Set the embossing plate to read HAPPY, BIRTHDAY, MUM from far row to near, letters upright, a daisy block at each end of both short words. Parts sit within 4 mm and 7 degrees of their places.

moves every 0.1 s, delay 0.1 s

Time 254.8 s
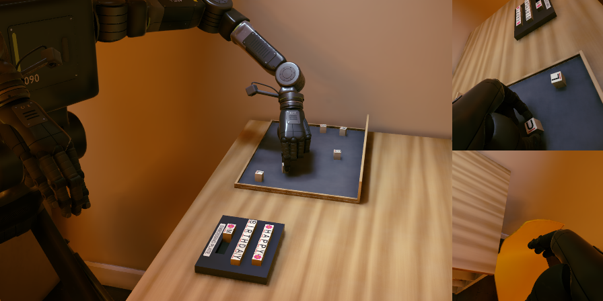C524 R437593425500600500580500441096t515488623i521606624m504606625r487607622l472604602e346562408 L538646562500600500497500600010t515471624i515435626m507457574r490460566l478461559e490562631

Lt500496500i501506500
Lt500496500i501506500
Li501504499
L500495500t501491497i501509496m500500498r500500498l500500499
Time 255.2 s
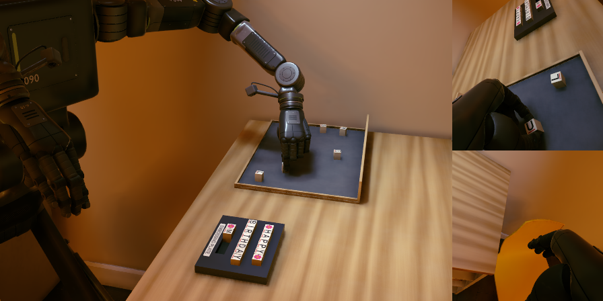C524 R437593425500600500580500441096t515488623i521606624m504606625r487607622l472604602e346562408 L538646562500600500497500600006t515469625i516440626m507457574r490460566l478461559e490562631

L499491499t501486495i502513494m500500497r500500497l501500497
L496483492500496500500t501485495i502513495m500500497
L492478484500490500500i502514495m500500497r500500497
L487476473500485500500i502514496m500500497r500500497l501499498e496491506
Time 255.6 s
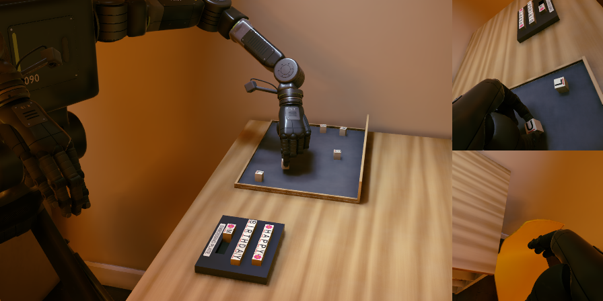C524 R437593425500600500580500441096t515488623i521606624m504606625r487607622l472604602e346562408 L537642560500600500494500600005t515468624i516441625m507456571r490460563l479461556e489561632

L484478464500481500500t502486496m500500497l501499498e500492501
L481484458500480500500m500500497r500500497l500500498e506493494
L480492456500481500500m500500497l500500498
L479497455500482500500t502485495m500500497r500499497l500500498
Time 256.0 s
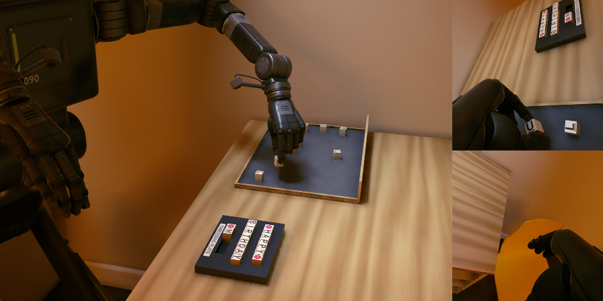C524 R437593425500600500580500441096t515488623i521606624m504606625r487607622l472604602e346562408 L531635547500600500471500596005t515468624i516441626m507456568r490460560l479460554e489558633

L479499454500482500500e517505478
L479499454500481500500m500500497l500499498e519511473
L478499450499479500500t502486496m500499498r499499498
L478499448499478499500
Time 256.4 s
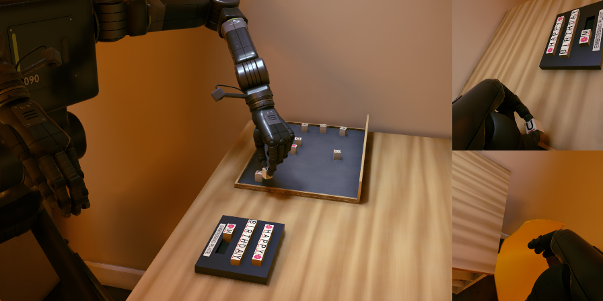C524 R437593425500600500580500441096t515488623i521606624m504606625r487607622l472604602e346562408 L523635529500600501449499586005t515468624i516441626m507456564r490459557l479460552e495559624

L477498447499478499500
L477499448500478500500m500499499r500498499l500499500
L476499447500478500500
L476500447500478499500e515513429
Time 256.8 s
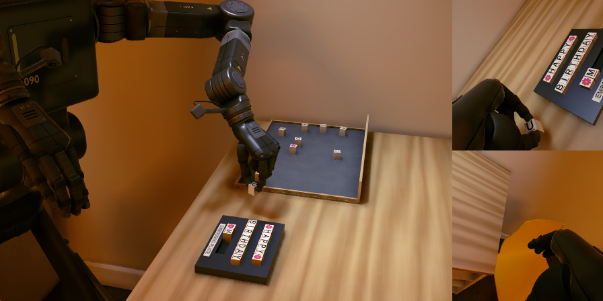C524 R437593424500600500580500441096t515488623i521606624m504606625r487607622l472604602e346562408 L514635509500600500426500568005t515468624i516441626m507455563r490457556l478459551e504565605

L476501448499479498500e508514426
L477502450498480496500e501514426
L477506453497481492500e495518429
L479506459496483489500e489519435
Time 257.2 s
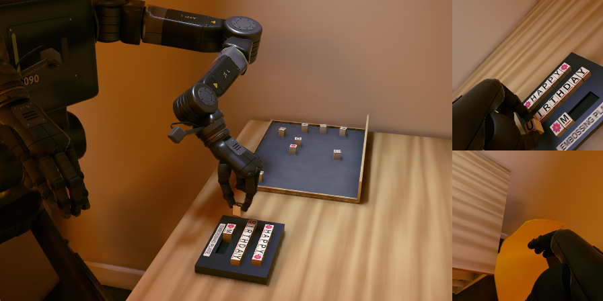C524 R437593424500600500580500441096t515488623i521606624m504606625r487607622l472604602e346562408 L505636489503600499411503545006t515468624i516441626m507454563r490457556l478458551e508570577

L482507469495486489500e486518448
L487506480495489491500
L494503491497494494500
hold
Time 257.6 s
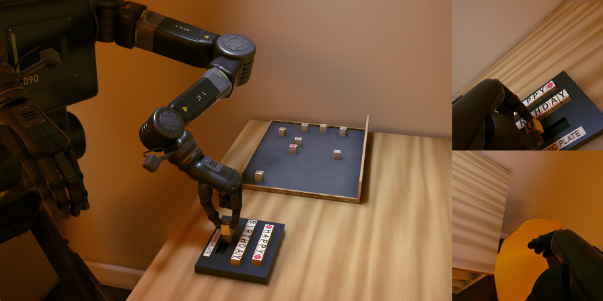C524 R437593424500600500580500441096t515488623i521606624m504606625r487607622l472604602e346562408 L499639477517598495405518527006t515468624i516441626m507454563r490457556l478458551e504577556

hold
hold
hold
hold
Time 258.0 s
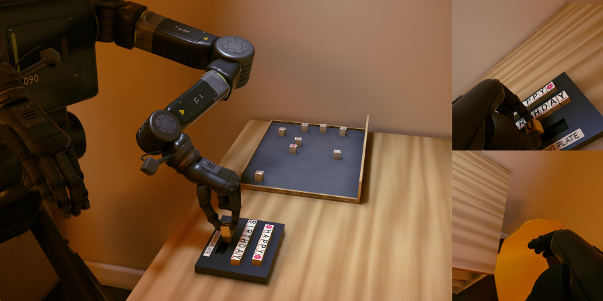C524 R437593424500600500581500441096t515488623i521606624m504606625r487607622l472604602e346562408 L500639477518598495406519527006t515468624i516441626m507454563r490457556l478458551e503578554

hold
L499499503
hold
hold
L500499501
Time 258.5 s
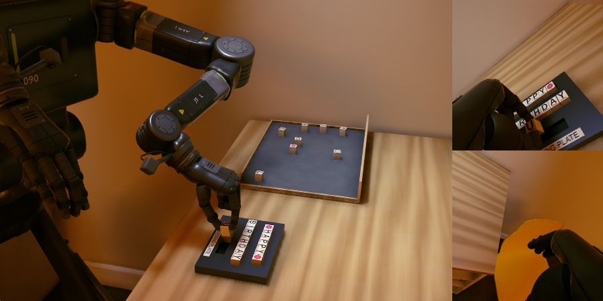C524 R437593424500600500580500441096t515488623i521606624m504606625r487607622l472604602e346562408 L499639477518598495406519527006t515468624i516441626m507454563r490457556l478458551e503578555

hold
hold
L500504501500499499500
L499510502500498498500
L498513503499498498500
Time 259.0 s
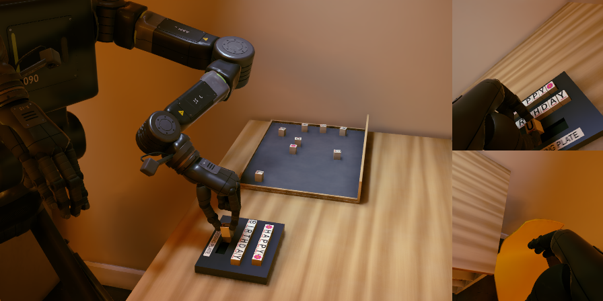C524 R437593424500600500580500441096t515488623i521606624m504606625r487607622l472604602e346562408 L500640477519598495406520526006t515468624i516441626m507454563r490457556l478458551e503578554

L498510503
L498505503500499499500
L498502503
L499501502501500502500
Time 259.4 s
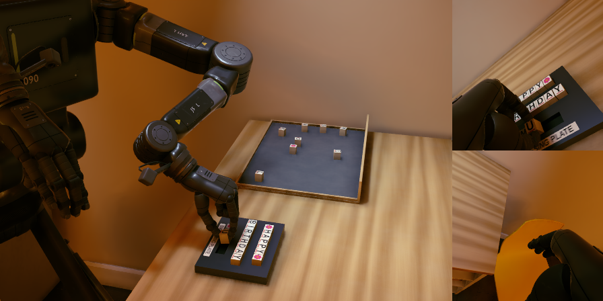C524 R437593424500600500580500441096t515488623i521606624m504606625r487607622l472604602e346562408 L499643477521598495405521524006t515468624i516441626m507454563r490457556l478458551e502581554

L501501501501500505500
L503502501502500509500
L504503501503500512500
L504503502503500511500
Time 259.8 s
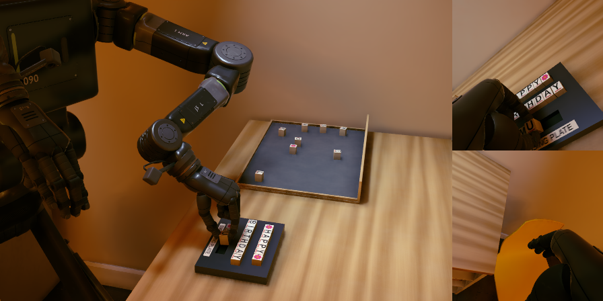C524 R437593424500600500580500441096t515488623i521606624m504606625r487607622l472604602e346562408 L499644477513599497404513525005t515468624i516441626m507454563r490457556l478458551e502581554

L503503501502500509500e503496504
L502502501
hold
hold
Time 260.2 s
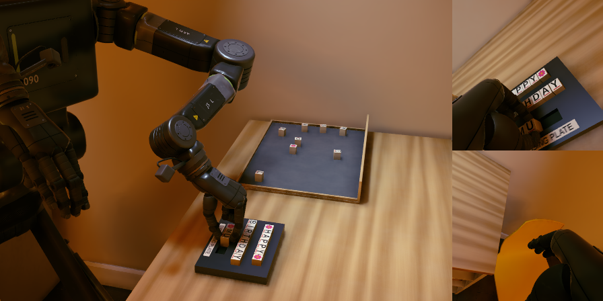C524 R436593424500600500581500441096t515488623i521606624m504606625r487607622l472604602e346562408 L500646478503600500403503525006t515468624i516441626m507454563r490457556l478458551e503580556

hold
L501501502500500500500t501492498i501509497
Lt500499500i500501500
L500501502t500501500i500499500
Lt500502500i500499500
L498499502t500502500i500498500
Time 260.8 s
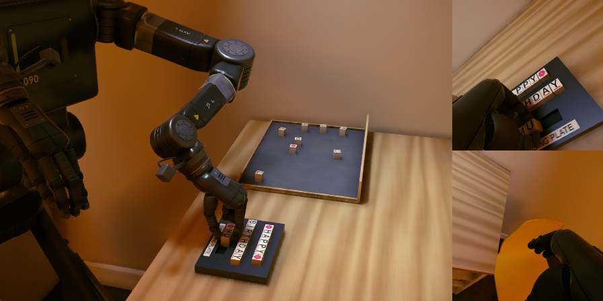C524 R436593424500600500580500441096t515488623i521606624m504606625r487607622l472604602e346562408 L500646478502600500403502525007t515469624i515439626m507454563r490457556l478458551e503580556

L498496502t500503500i500497500
L498490502t500508500i499491499m500501503r500502502l500501502
L500483503t500509500i499490499r500501504l500501503
L504479509501501500500t500506500m499501507r500502507l501502506
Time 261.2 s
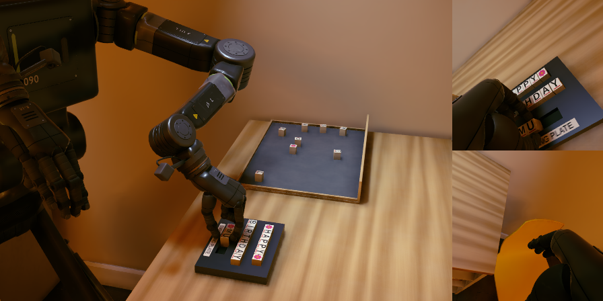C524 R437593424500600500580500441096t515488623i521606624m504606625r487607622l472604602e346562408 L499644478502600500403502525013t515473624i515435626m507455563r490457556l478458551e503580556

L509479517i500497500m499500506l500501504
L516482528502502499500m500500506r500500504l500500503e510484528
L522484537502502499500m500500502r500500502l500500502e510484537
L526490545503502499500m500500502r500500502e509486546
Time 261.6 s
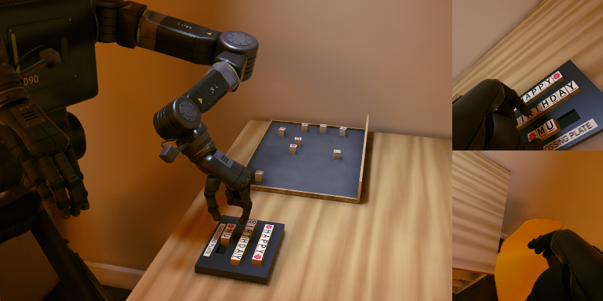C524 R437593424500600500580500441096t515488623i521606624m504606625r487607622l472604602e346562408 L503637483503600501404502527022t515479624i515428625m506456571r490459563l478460557e506575562

L529496550503502499500m500500502e505489551
L531499553503502499500l501500501e502489556
L531499553503502499500m500500502r500501501e498489555
L531499553503502499500e494491554
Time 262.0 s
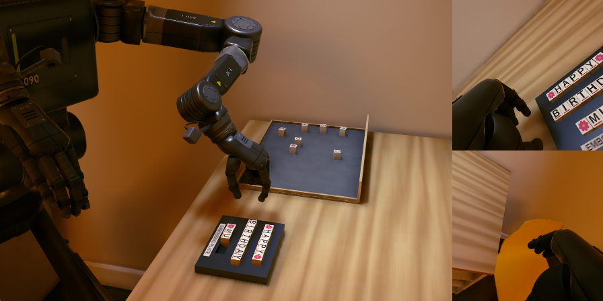C524 R437593424500600500581500441096t515488623i521606624m504606625r487607622l472604602e346562408 L514635502504600505404503529022t515479624i515428625m506456573r490459565l478460558e508570582

L531499552503502499500r500501501l500501501e491490553
L531499552503502499500e488490551
L531500553503502499500e485490550
L530499552503502499500
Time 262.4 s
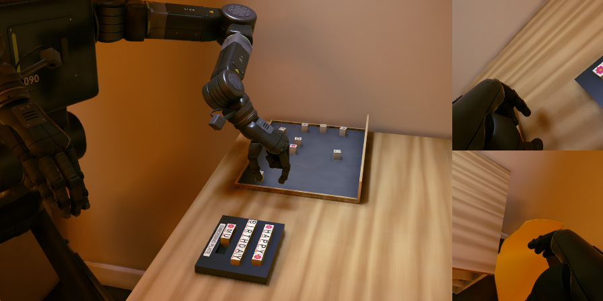C524 R437593424500600500580500441096t515488623i521606624m504606625r487607622l472604602e346562408 L526635522506599509405503532022t515479624i515428625m506456574r490460566l479461559e505566603

L531499553503502499500
L531499552503502499500
L531499552503502499500
L531499551503502499500
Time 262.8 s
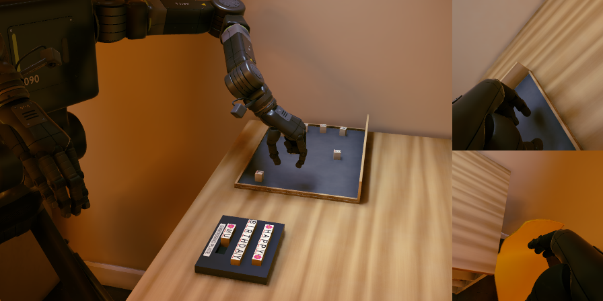C524 R437593424500600500580500441096t515488623i521606624m504606625r487607622l472604602e346562408 L538635543507599513406502535022t515479624i515428625m506456574r490460566l478461560e498563620

L530499551503502499500
L531499552502502499500
L531499553502502499500
L531499552503502499500
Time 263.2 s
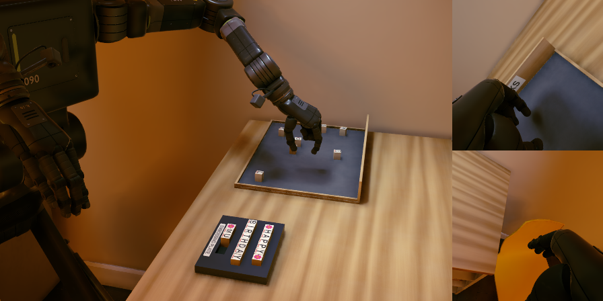C524 R437593425500600500580500441096t515488623i521606624m504606625r487607622l472604602e346562408 L550635563509598516407502538022t515479624i515428625m506456574r490460566l478461560e490561631

L531499552503502499500
L531499552503502499500
L531499552503502499500
L531499551503502498500
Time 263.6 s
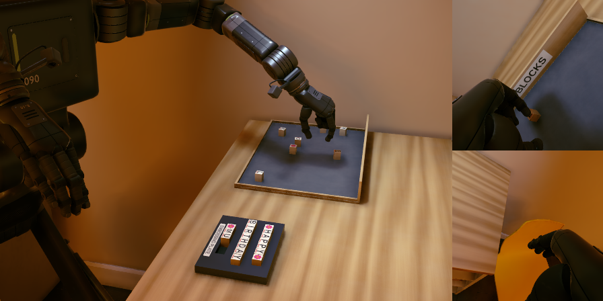C524 R437593425500600500580500441096t515488623i521606624m504606625r487607622l472604602e346562408 L562635583510598519409501540022t515479624i515428625m506456574r490460566l478461560e484560637

L531499551503502498500
L531499551503502499500
L531500551503502499500
L529504548503502499500e511502491
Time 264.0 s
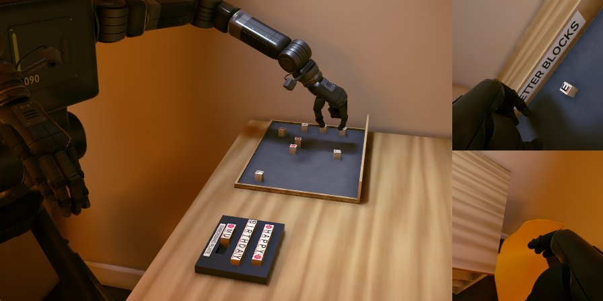C524 R437593425500600500580500441096t515488623i521606624m504606625r487607622l472604602e346562408 L575635603512597523410501543022t515479624i515428625m506456574r490460566l478461560e483560638

L526509544504502498500e514502487
L521508534503502498500
L515506525503502499500
L508503513
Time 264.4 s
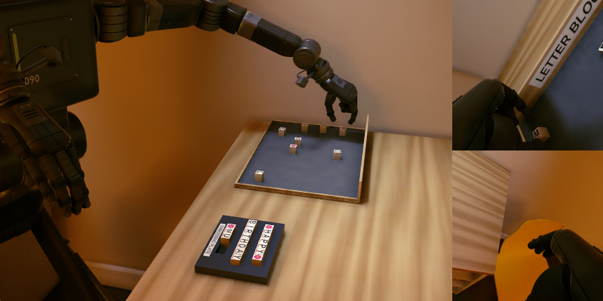C524 R437592425500600500580500441096t515488623i521606624m504606625r487607622l472604602e346562408 L585638621514596526411500545022t515479624i515428625m506456574r490460566l478461560e488561634

hold
L500499500500500499500
hold
hold
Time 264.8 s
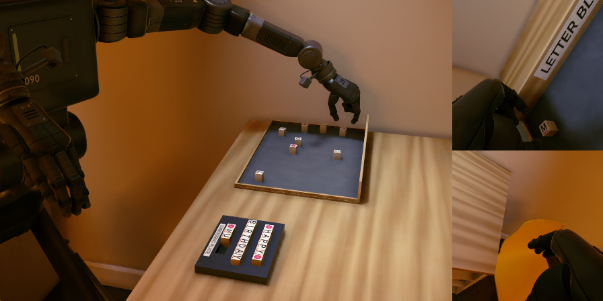C524 R437593425500600500580500441096t515488623i521606624m504606625r487607622l472604602e346562408 L588639624514595527411500546022t515479624i515428625m506456574r490460566l478461560e489562632

L499499500
L498504500t500495500i500504500
L498512500500499500500
L498518500i500505500
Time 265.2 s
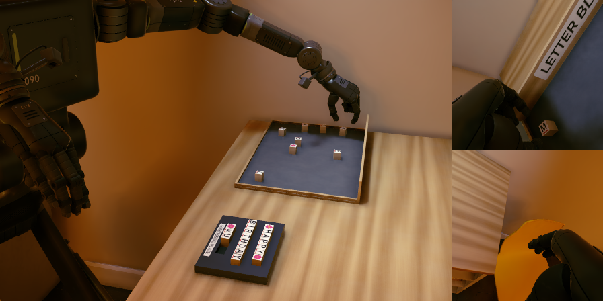C524 R437593425500600500580500441096t515488623i521606624m504606625r487607622l472604602e346562408 L588639625515595527411500546020t515478624i515428625m506456574r490460566l478461560e489562632

L498517499t500496500i500505500
L499511499t500496500i500505500
L499505499t500496500i500505500
Lt500496500i500505500
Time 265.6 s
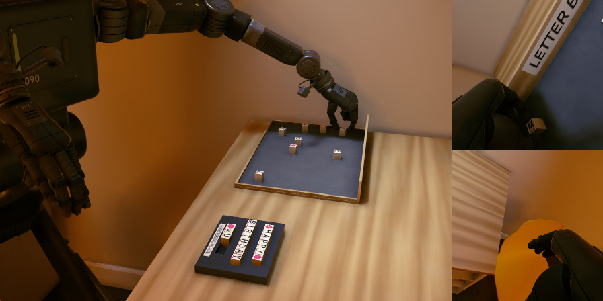C524 R437593425500600500581500441096t515488623i521606624m504606625r487607622l472604602e346562408 L587646625514595527411500545012t515472624i515435625m506456574r490460566l478461560e491565630

Lt500496500i500505500
Lt500496500i501505500
Lt500498499i500503499
L499497500t501493498i501508497m500500498r500499498l501499499
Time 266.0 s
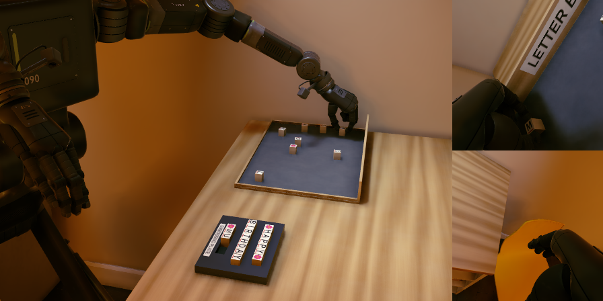C524 R437593425500600500580500441096t515488623i521606624m504606625r487607622l472604602e346562408 L587647625514595527411500545006t515469625i515439626m506456574r490460566l478461560e491565630

L499493500t501488496i502512495m500500497r500500497l501500497
L497486495t501486496i502513496
L493479487500499500500t501485496m500500497r500500497l501500497
L486476477m500500497r500500497
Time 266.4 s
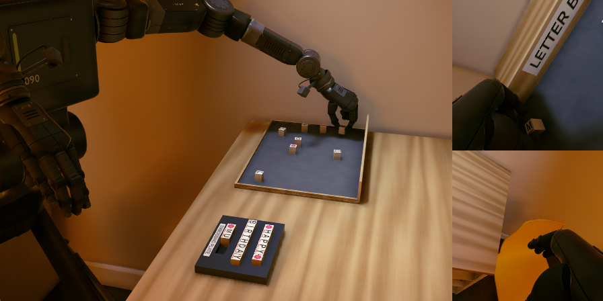C524 R437593425500600500581500441096t515488623i521606624m504606625r487607622l472604602e346562408 L587645624514595527411500545005t515468624i516440625m506456572r490460563l479461557e490564631

L480476467500498500500t502486496m500500497r500500497l501500498
L475480458t502487496i502514495m500500497r500500497l500500498
L471487450500498500500
L469495446501498500500m500500497r500499497l500500498
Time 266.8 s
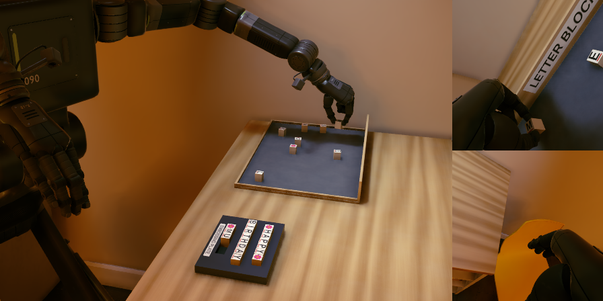C524 R437593425500600500580500441096t515488623i521606624m504606625r487607622l472604602e346562408 L580636613514595527410501544005t515467624i515440625m507456568r490460560l479461555e485560636

L468498445500498500500
L468499445500498501500m500500497l500499498
L468499445500498501500
L468500444500498501500i502513495m500499497r499499499
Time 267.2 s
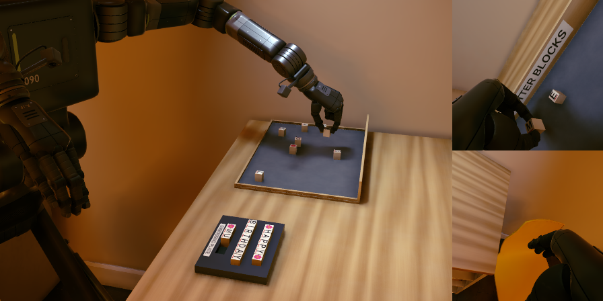C524 R437593425500600500580500441096t515488623i521606624m504606625r487607622l472604602e346562408 L568635592513595528409500542005t515467624i516440625m507455565r491459558l479461552e484560637

L467500444500498500500e517501482
L468499445500498500500l500499499
L468498444500498500500r500499499
L468499445500498501500
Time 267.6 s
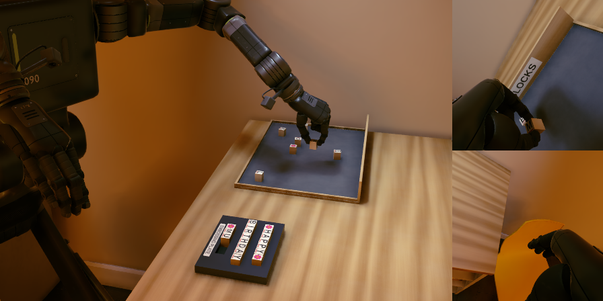C524 R437593425500600500580500441096t515488623i521606624m504606625r487607622l472604602e346562408 L556635571513595528408501539005t515467624i516440625m507455562r490459557l478459552e490560631

L468500444500498501500
L468500446500498500500e523504462
L468499445500498500500e523504457
L468498445500498500500e522504452
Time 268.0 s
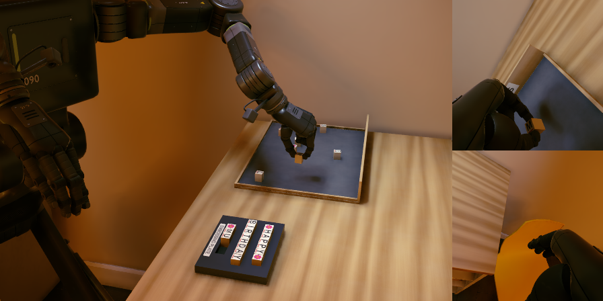C524 R437593425500600500580500441096t515488623i521606624m504606625r487607622l472604602e346562408 L543635550511595529407500536005t515467624i516440625m507454562r490458556l478459551e499563618

L467500445e519508448
L468500446500498500500e516508445
L468500446500498500500e513508443
L468499445500498500500e509509439
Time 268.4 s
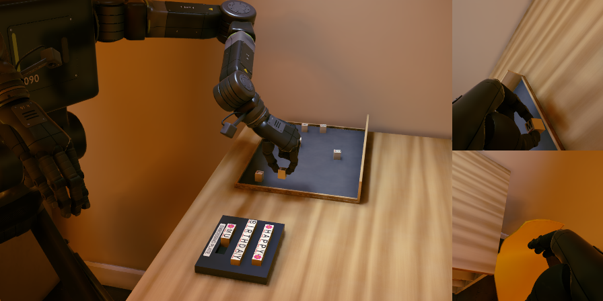C524 R437593424500600500580500441096t515488623i521606624m504606625r487607622l472604602e346562408 L531635528511595529406500534005t515467624i516440625m507454562r490458556l478459551e506565599

L468498446500498501500e505507441
L468498446500498501500
L468500447500498500500
L467500446500498499500
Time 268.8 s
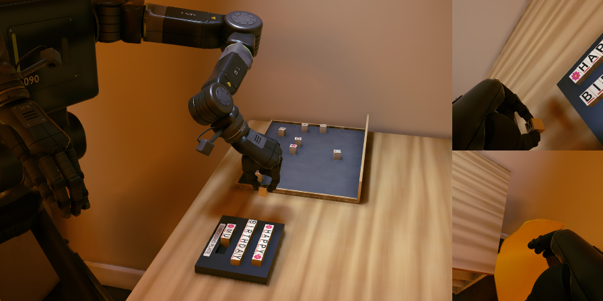C524 R437593424500600500580500441096t515488623i521606624m504606625r487607622l472604602e346562408 L519635507509595529405500531005t515467624i516440625m507454562r490458556l478459551e509568576

L467502446499498497500e486509438
L468503448498499495500e481508439
L469505452497499491500e478509445
L473506460496499489500e476511451
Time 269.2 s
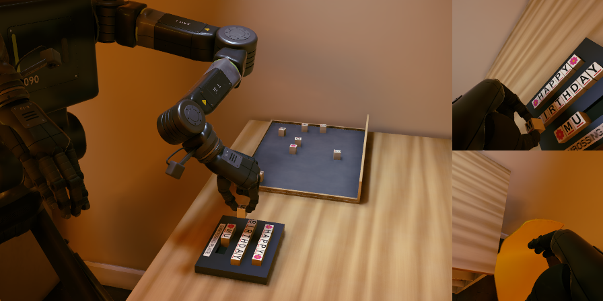C524 R437593424500600500580500441096t515488623i521606624m504606625r487607622l472604602e346562408 L506636486512595529404503529005t515467624i516440625m507454562r490458556l478459551e504572552

L478507469496499488500
L487505481497499491500
L493503492
L499500499499500498500
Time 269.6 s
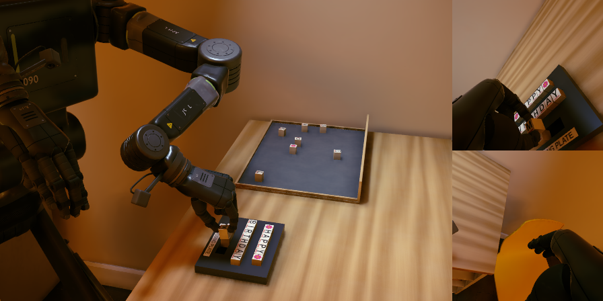C524 R436593424500600500580500441096t515488623i521606624m504606625r487607622l472604602e346562408 L498639472525594525405518527005t515468624i516440625m507454562r490458556l478459551e495576536

L500499501
hold
L499500501
L499505502500499500500
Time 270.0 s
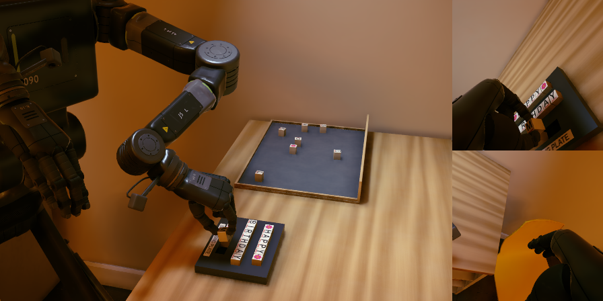C524 R437593424500600500581500441096t515488623i521606624m504606625r487607622l472604602e346562408 L498639472526593525406519527005t515468624i516440625m507454562r490458556l478459551e495576535

L500510503
L500512504
L499509504
L498505504
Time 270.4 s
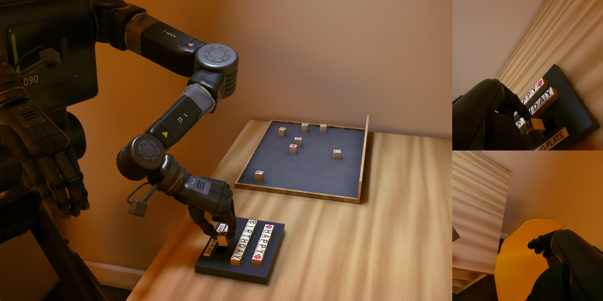C524 R437593424500600500580500441096t515488623i521606624m504606625r487607622l472604602e346562408 L498642472526593525405519526005t515468624i516440625m507454562r490458556l478459551e494578535

L497501503
L499500502501499502500
L501501501502500506500
L503503501503500510500
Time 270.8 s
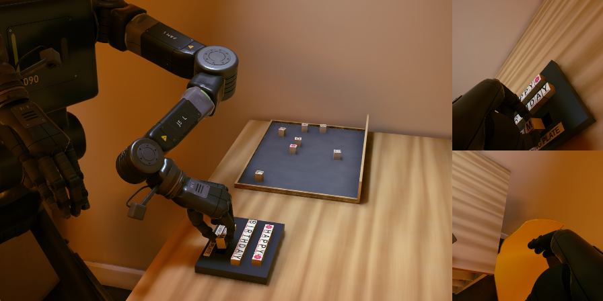C524 R437593424500600500580500441096t515488623i521606624m504606625r487607622l472604602e346562408 L497644473525593525405519526005t515467624i516440625m507454562r490458556l478459551e494579536

L505504501503500512500
L504503501503500511500
L503503502502500508500
hold
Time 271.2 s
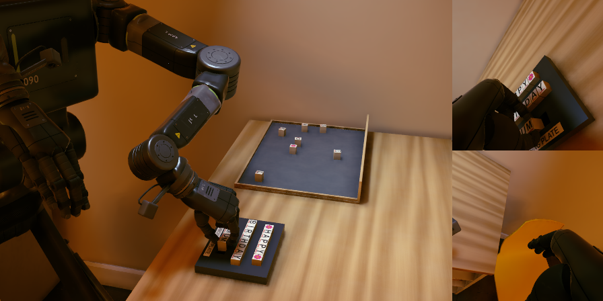C524 R437593424500600500580500441096t515488623i521606624m504606625r487607622l472604602e346562408 L498645473512595529404504526005t515467624i516440625m507455562r490458556l478459551e495580537

L501501502
hold
hold
L500501502500500500500t501493498i501507498
L500502502t500499500i500500501
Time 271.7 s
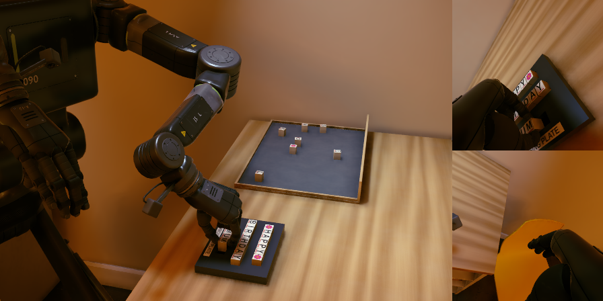C524 R436593424500600500580500441096t515488623i521606624m504606625r487607622l472604602e346562408 L498646473509595530404501526005t515467624i516440625m507455562r490458556l478459551e495580538

Lt500501500i500499500
L499501502t500502500i500498500
L499500502t500502500i500497500e500497499
L498496502t501503500i500497500
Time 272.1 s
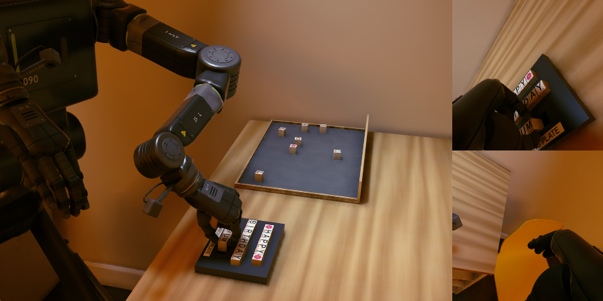C524 R436593424500600500580500441096t515488623i521606624m504606625r487607622l472604602e346562408 L498646473509595530404501526008t515469624i516438625m507455562r490458556l478459551e495580538

L498490502t500510500i499490500m500501504r500500503l500500502
L499483503r500501504l500501503
L503479510499500500500t500506500m500501507r500502508l501502506
L507479520498500501500i500498500m500500506r500501506l500501504
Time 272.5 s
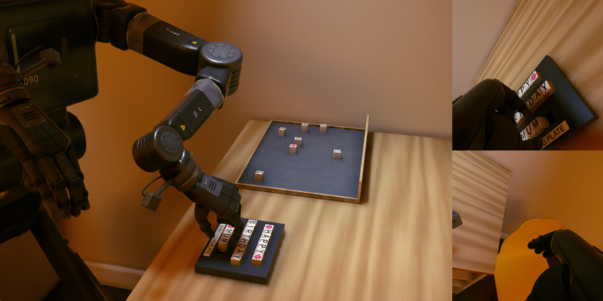C524 R437593424500600500580500441096t515488623i521606624m504606625r487607622l472604602e346562408 L498642474509595530404501526021t515478624i515429625m507456566r490459559l478459553e496577538

L513481533497500501500m499500506l500500503
L517484542496500501500m500500502r500500502l500500502e521488544
L521490551496500501500m500500502r500500502e521489555
L522495557496500502500m500500502e518491563
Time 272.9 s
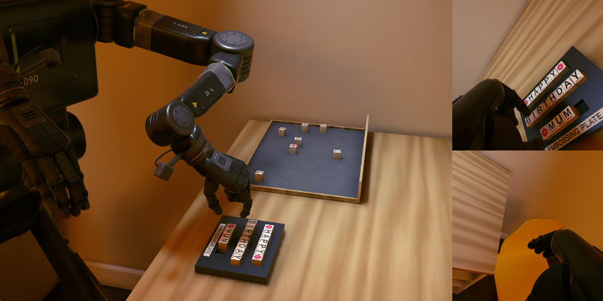C524 R437593424500600500581500441096t515488623i521606624m504606625r487607622l472604602e346562408 L503635486508596526404501527022t515479624i515428625m506456572r490460565l478460558e503574550

L523499559496500502500l501500501e513493567
L524499561496500501500e508493571
L524499561496500501500m500500501l500500501e502492572
L524499561496501501500e495491573
